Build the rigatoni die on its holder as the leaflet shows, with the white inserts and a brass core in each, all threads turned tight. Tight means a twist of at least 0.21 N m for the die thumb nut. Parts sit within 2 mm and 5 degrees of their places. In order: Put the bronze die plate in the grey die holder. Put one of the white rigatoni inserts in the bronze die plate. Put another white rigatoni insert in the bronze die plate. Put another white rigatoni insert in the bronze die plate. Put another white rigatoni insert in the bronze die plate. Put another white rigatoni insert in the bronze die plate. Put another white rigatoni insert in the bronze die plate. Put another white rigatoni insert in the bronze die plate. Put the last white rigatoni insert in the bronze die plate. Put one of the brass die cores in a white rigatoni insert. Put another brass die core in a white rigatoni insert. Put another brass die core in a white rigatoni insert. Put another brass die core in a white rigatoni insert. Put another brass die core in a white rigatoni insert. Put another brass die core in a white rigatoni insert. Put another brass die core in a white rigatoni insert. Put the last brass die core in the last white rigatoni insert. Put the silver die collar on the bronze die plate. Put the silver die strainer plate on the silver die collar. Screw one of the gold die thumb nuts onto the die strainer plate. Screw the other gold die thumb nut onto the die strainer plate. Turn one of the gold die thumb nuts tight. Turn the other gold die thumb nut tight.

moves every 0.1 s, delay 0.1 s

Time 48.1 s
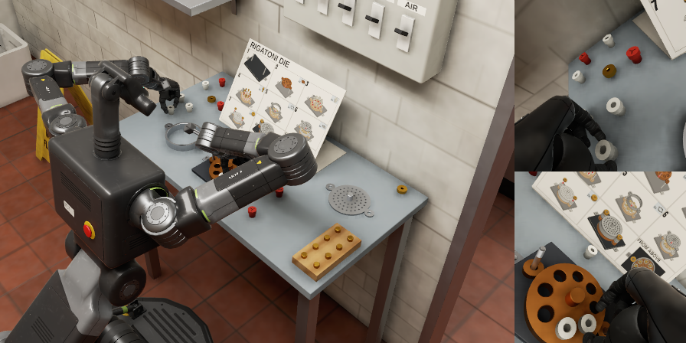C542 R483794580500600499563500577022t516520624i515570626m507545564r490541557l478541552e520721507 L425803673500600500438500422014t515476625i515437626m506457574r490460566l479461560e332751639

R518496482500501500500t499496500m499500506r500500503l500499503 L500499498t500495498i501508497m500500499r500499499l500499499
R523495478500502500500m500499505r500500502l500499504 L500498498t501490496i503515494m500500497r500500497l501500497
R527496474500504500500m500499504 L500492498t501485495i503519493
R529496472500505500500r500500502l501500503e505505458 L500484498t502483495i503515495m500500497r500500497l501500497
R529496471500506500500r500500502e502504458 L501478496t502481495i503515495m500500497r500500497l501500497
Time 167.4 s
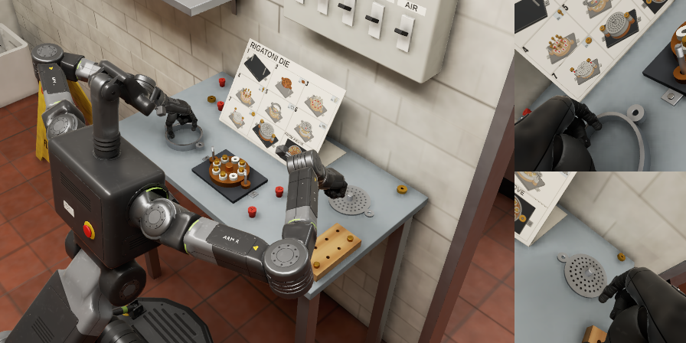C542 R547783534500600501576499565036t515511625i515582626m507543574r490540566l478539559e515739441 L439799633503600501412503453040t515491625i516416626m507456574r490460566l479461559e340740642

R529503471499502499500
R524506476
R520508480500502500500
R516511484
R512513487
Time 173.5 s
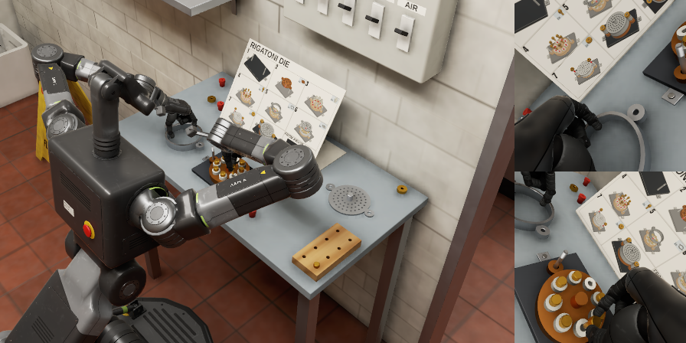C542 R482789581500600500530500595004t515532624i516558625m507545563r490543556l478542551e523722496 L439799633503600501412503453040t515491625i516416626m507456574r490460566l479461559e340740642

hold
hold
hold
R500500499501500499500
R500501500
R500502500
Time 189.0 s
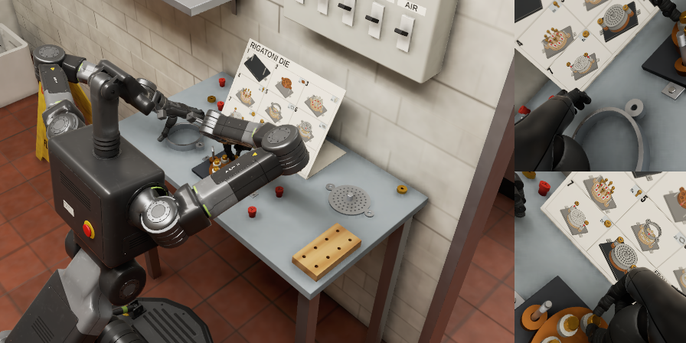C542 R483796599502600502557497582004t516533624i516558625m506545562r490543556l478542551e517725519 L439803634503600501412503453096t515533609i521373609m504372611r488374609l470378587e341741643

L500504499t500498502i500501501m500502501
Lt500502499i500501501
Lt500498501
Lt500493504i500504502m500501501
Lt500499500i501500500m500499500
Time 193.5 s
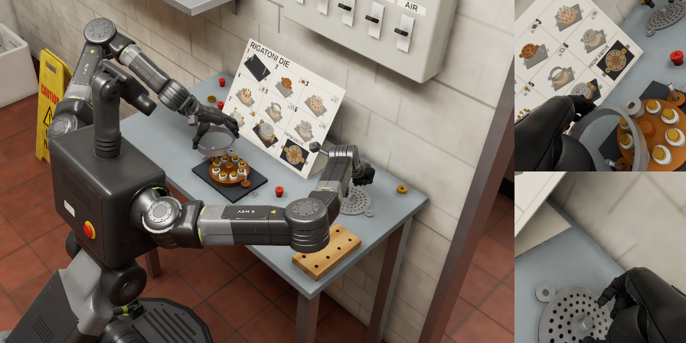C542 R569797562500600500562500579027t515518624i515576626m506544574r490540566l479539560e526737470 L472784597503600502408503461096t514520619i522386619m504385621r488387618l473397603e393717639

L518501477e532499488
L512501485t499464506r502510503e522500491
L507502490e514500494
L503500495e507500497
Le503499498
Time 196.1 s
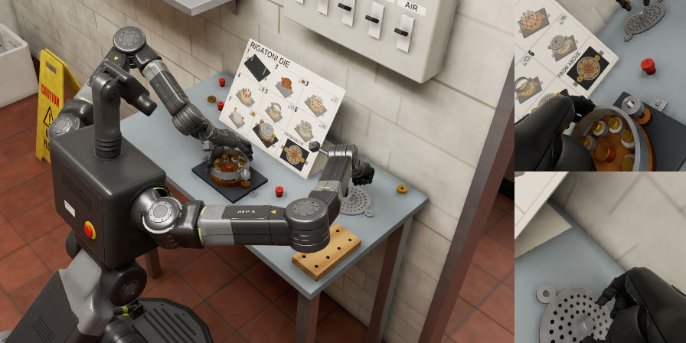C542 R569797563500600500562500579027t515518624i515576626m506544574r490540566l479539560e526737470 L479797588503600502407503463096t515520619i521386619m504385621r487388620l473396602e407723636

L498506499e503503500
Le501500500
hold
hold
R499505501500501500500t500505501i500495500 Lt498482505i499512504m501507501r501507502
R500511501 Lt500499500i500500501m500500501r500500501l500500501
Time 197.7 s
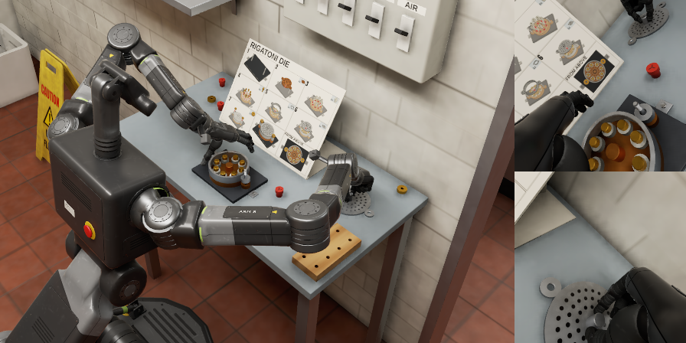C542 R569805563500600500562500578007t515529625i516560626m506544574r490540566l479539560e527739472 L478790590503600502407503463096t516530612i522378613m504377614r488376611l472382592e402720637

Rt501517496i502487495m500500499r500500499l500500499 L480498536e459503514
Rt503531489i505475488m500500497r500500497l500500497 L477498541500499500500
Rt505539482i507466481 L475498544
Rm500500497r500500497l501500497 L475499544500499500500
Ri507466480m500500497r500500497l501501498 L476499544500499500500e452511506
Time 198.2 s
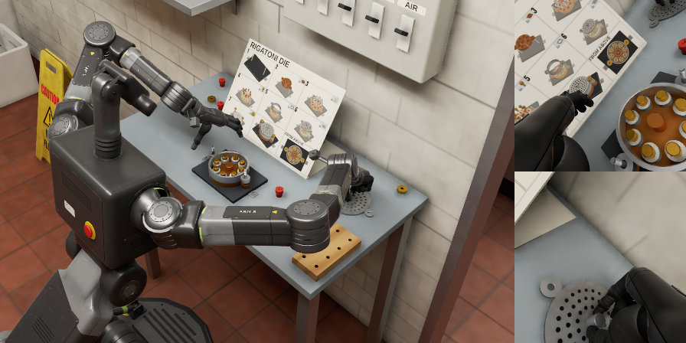C542 R569805563500600500562500578004t515532624i516557625m506544572r490540564l479539557e527739472 L468789609503600502408503462096t515530612i522378613m504376614r488376610l471382591e381723644

Rm500500497l501501498 L476499544500498500500e456510502
R499494500m500500497r500500497l500500498 L476499544e460511499
R498490500 L476499544499498501500
R498485500m500500497r500500497l500500498 L477499543
R498482501 L478499543500498500500
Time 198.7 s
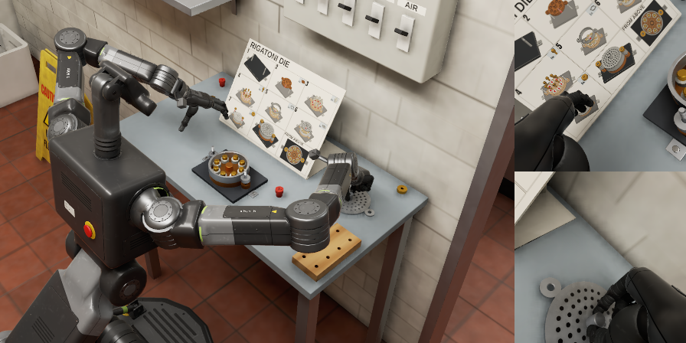C542 R569804563500600500562500578004t515532624i516558625m507544567r490540560l479540554e527739472 L456789632502600501408503460096t515530612i522378613m504376614r488376610l471382591e358729645

R495481501 L480499541
R491482502m500500497r499501498l500501498 L483499540500499501500
R485484504 L485499538500499501500e489505497
R480486505499500500500 L487499536500498500500e492501497
R474486507t506536483m500501499r500502499l500501500e498489502 L490498533e496503499
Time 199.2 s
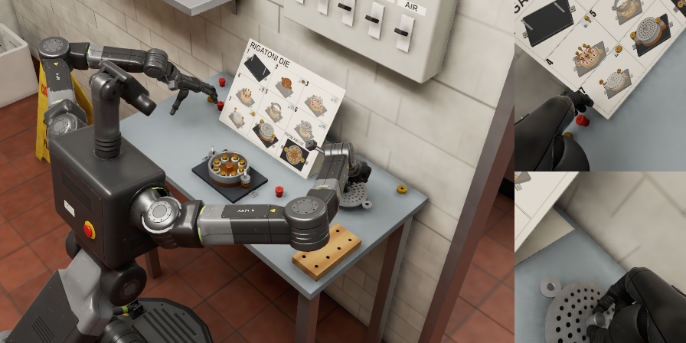C542 R565796565500600500562500578004t515532624i516558625m507544563r490541556l478541551e526736471 L447789655501600501410501457096t515530612i522378613m504376614r488376610l471382591e345735643

R469486508e498489503 L492499531500499500500e498503500
R464486510e498489504 L495499529
R460488511e499491508 L497499527500499501500
R458488512e499490509 L501499524
R456488512e499490511 L503499521
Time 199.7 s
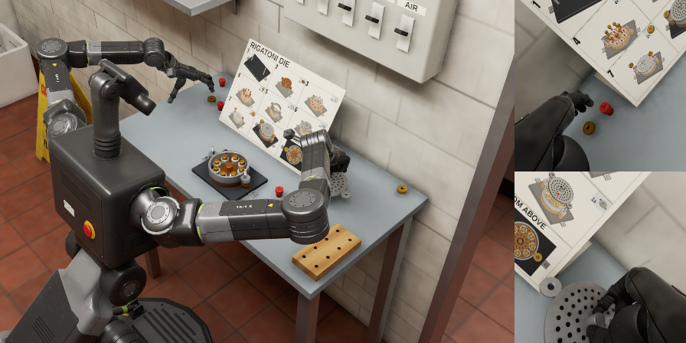C542 R550791569500600500562500578004t515532624i516558625m507545562r490543556l478542551e526731472 L444789670501600500410501456096t515530612i522378613m504376614r488376610l471382591e345736643

R456488512e498487514 L506498518
R455488512500501500500 L508498517
R456489512 L513500517500499500500
R456488512 L518499518
R456489511e496486522 L521501518
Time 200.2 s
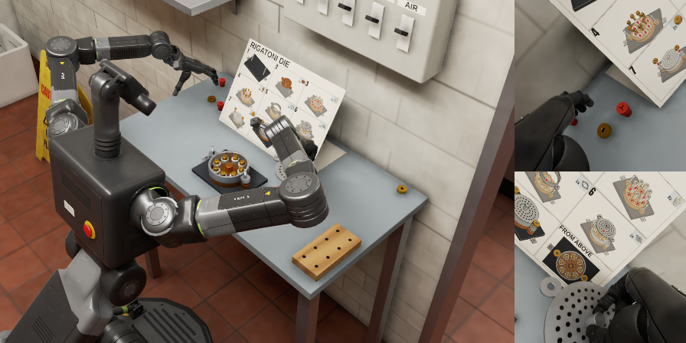C542 R527786576500600500563500578004t515532624i516558625m507545562r490543556l478542551e525725479 L448789680500600500411500455096t515530612i522378613m504376614r488376610l471382591e352735645

R455489512e494484526 L521504518
R455489512e493484527 L517508515
R457490512e491484529 L512510511
R457489511 L508511506
R458490511 L504511502
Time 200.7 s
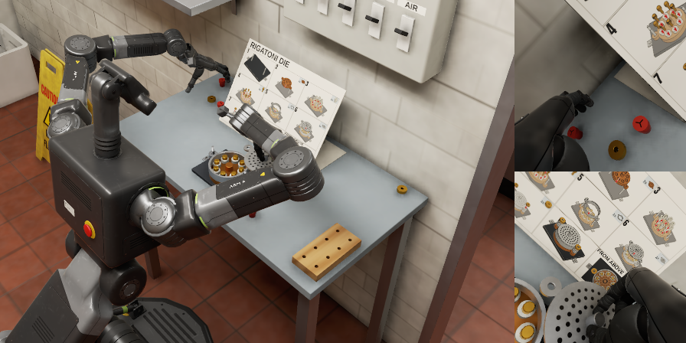C542 R504782583500600500563500578004t515532624i516558625m507545562r490543556l478542551e522718493 L458793689500600499411500455096t515530612i522378613m504376614r488376610l471382591e365736648

R462493509 L500507500
R467495509
R472497507
R476500505e489493520
R481503504
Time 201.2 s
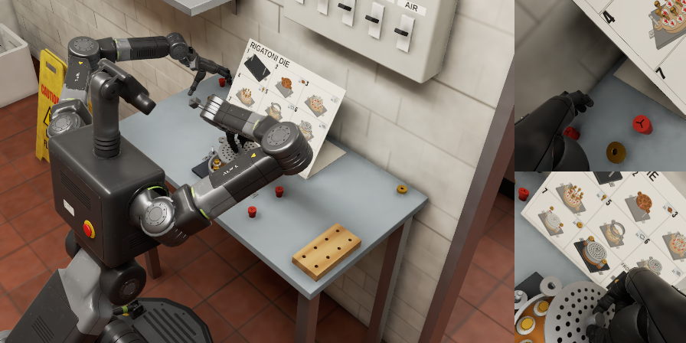C542 R484779590500600499563500578004t515532624i516558625m507545562r490543556l478542551e515712509 L459797690500600500411500455096t515530612i522378613m504376614r488376610l471382591e366737648

R486505503
R491506501 L500498499
R495507500
R498504499
hold
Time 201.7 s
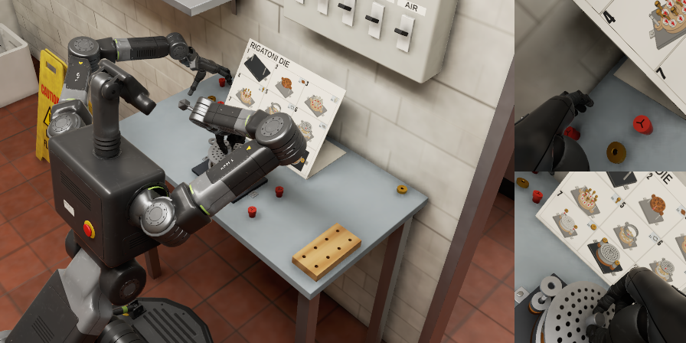C542 R479783591500600499563500578004t515532624i516558625m507545562r490543556l478542551e513712514 L459796690500600500411500455096t515530612i522378613m504376614r488376610l471382591e366737648

hold
hold
hold
R501498498 L501498498
R502498497 L501497497
hold
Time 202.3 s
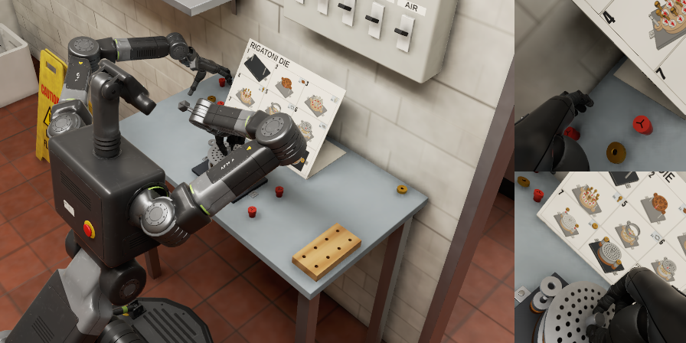C542 R479784591500600499563500578004t515532624i516558625m507545562r490543556l478542551e513713514 L459796690500600500411500455096t515530612i522378613m504376614r488376610l471382591e366737648

L500498498
L500499499500499500500
hold
hold
R499498497501499499500 L500498498
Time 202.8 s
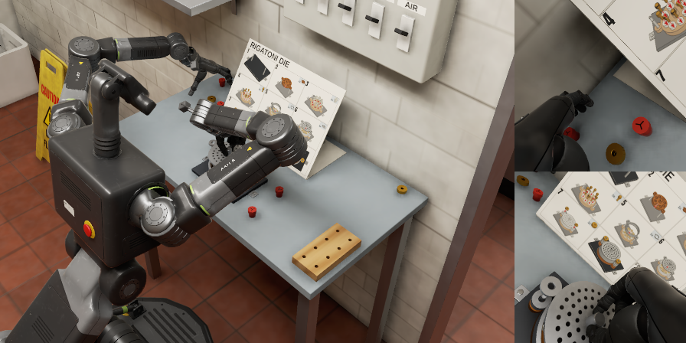C542 R479784591500600499563501578004t515532624i516558625m507545562r490543556l478542551e514713514 L459796690500600500411500454096t515530612i522378613m504376614r488376610l471382591e366737648

R498498495501499498500t507536482
R498498496
hold
R500498498500499500500
Rt503536483i507465480
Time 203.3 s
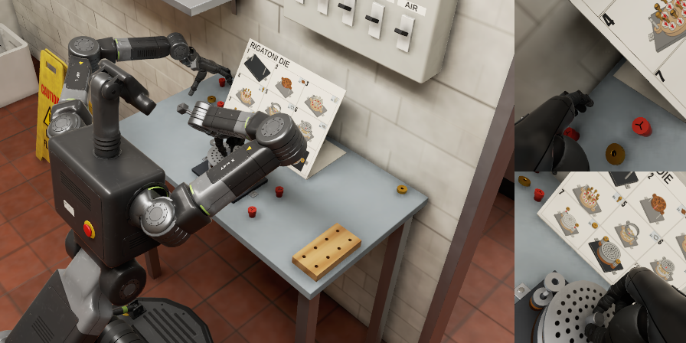C542 R478784590502600500562499578004t518532624i516558625m507545562r490543556l478542551e514713514 L459796690500600500411500454096t515530612i522378613m504376614r488376610l471382591e366737648

hold
hold
R500497499500498500500
R500497499500497500500t500535483
R500498499500496500500
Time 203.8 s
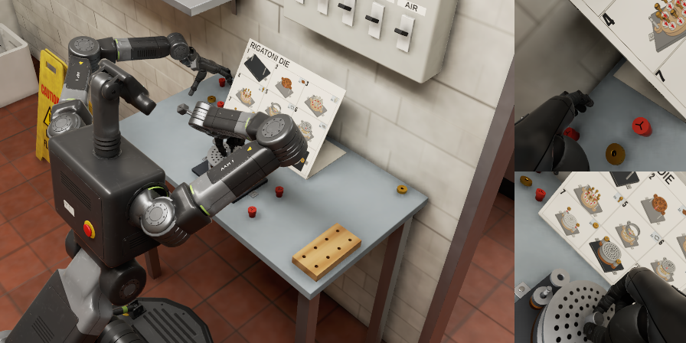C542 R479784590502600500560499580004t520533624i516558625m507545562r490543556l478542551e514713513 L459796690500600500411500454096t515530612i522378613m504376614r488376610l471382591e366737648

R500498498500496499500
R500498498500496499500
R500497498500496500500
R500498498500496500500
R500498499500497500500
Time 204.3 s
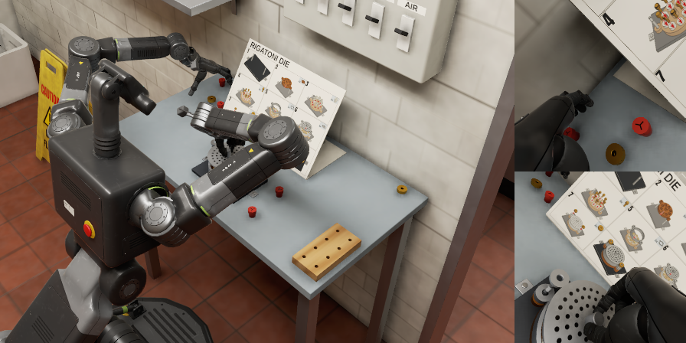C542 R479784590502600500554499584004t519533624i516558625m507545562r490543556l478542551e515714511 L459796690500600500411500454096t515530612i522378613m504376614r488376610l471382591e366737648

R500498499500497499500t499535483i507465479
R500497499500496499500
R500497498500496500500
R500498498500496500500
R500498498500496500500
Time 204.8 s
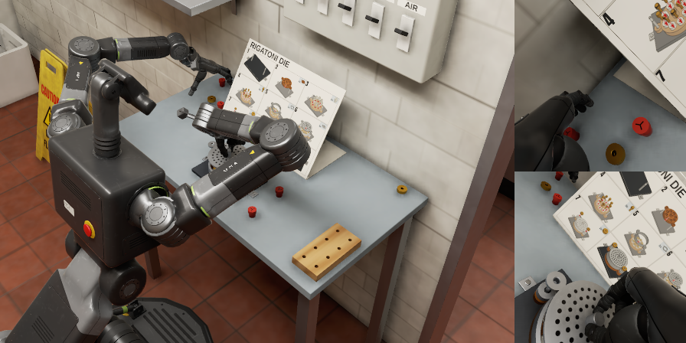C542 R479784590503600500549499587004t517533624i516558625m507545562r490543556l478542551e516714511 L459796690500600500411500454096t515530612i522378613m504376614r488376610l471382591e366737648

R500498498500497500500
R500498499500497500500
R500498499500497499500
hold
R500497498
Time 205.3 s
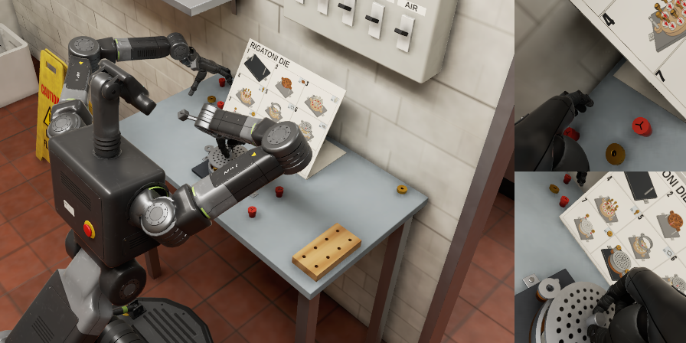C542 R479785590504600499544499590004t514533624i517558625m507545562r490543556l478542551e517715509 L459796690500600500411500454096t515530612i522378613m504376614r488376610l471382591e366737648

Re499497499
Rt507534484i507464479
hold
hold
R499495499501502500500
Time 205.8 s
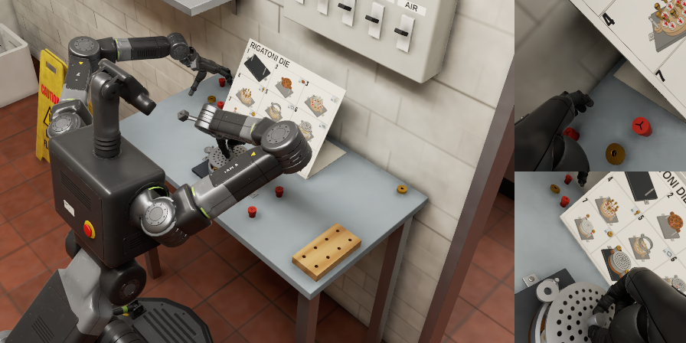C542 R479785590504600499544499590004t513533624i516558625m507545562r490543556l478542551e516714509 L459796690500600500411500454096t515530612i522378613m504376614r488376610l471382591e366737648

R499493499502505501500
R498492499503510501500
R498494498503514501500
R498498498503513501500
R499501499502509501500
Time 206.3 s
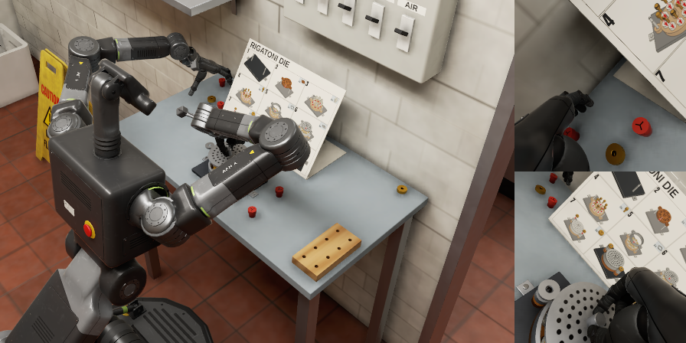C542 R478783590503600502555496583004t514532624i516558625m507545562r490543556l478542551e515713511 L459796690500600500411500454096t515530612i522378613m504376614r488376610l471382591e366737648

R500501499501505500500
hold
hold
R499497498t507535483
hold
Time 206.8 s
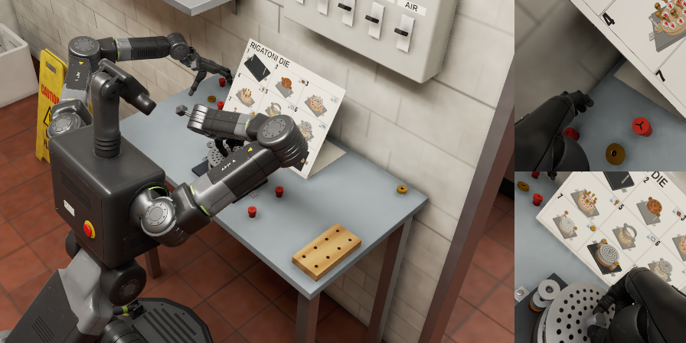C542 R478784590503600504562495578004t514532624i516558625m507545562r490543556l478542551e514713513 L459796690500600500411500454096t515530612i522378613m504376614r488376610l471382591e366737648

hold
R500498499500502500500
R500498498500503501500
R500498498499503501500
Re497497502
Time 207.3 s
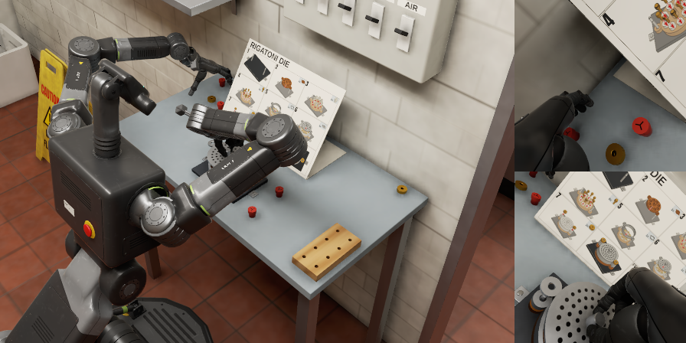C542 R478784590503600504564495577004t515532624i516558625m507545562r490543556l478542551e514713514 L459796690500600500411500454096t515530612i522378613m504376614r488376610l471382591e366737648

R500498499500503500500
R500498499500503500500
hold
hold
R500498498500499500500
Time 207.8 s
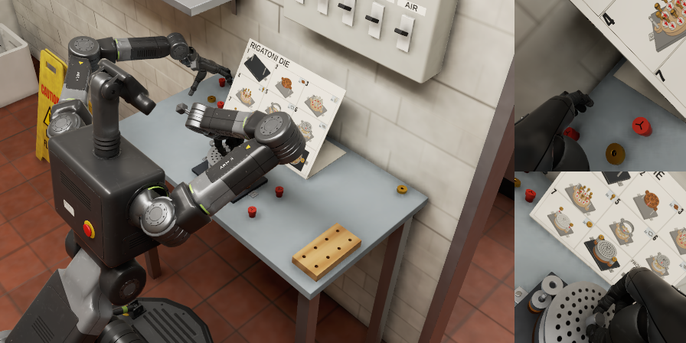C542 R478784590502600503567497574004t516532624i516558625m507545562r490543556l478542551e513712515 L459796690500600500411500454096t515530612i522378613m504376614r488376610l471382591e366737648

R500498499500497500500
R500498499499496500500
R501498499499496500500
R501498499500497500500
R500498499500497500500
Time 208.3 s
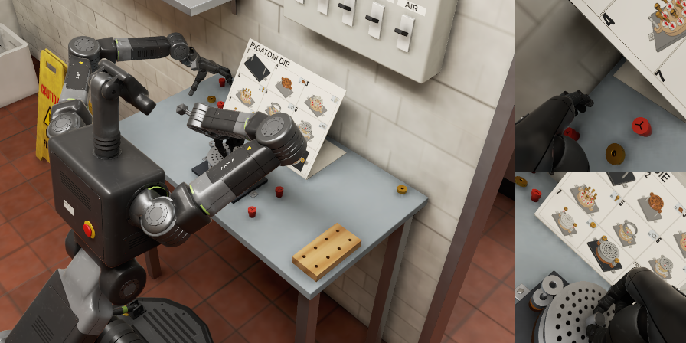C542 R478784590502600502563498577004t516532624i516558625m507545562r490543556l478542551e514713514 L459796690500600500411500454096t515530612i522378613m504376614r488376610l471382591e366737648

R500498498499497500500
R500497498499497500500
R500497499500498500500
R500497499
hold
